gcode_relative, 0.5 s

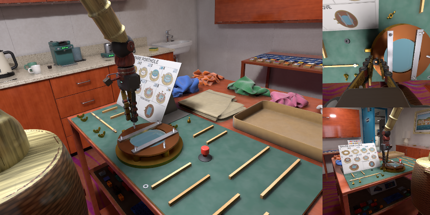R 483 140 111, 0 1 -100, 0 -100 -1, 19. Base. Camera 109 -586 487, 53 75 -40, 79 -61 -8

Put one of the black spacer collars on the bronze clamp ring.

G91 G1 X-0.4 Y-2.1 Z-4.5 A0.0 B0.0 C0.0 S0.0
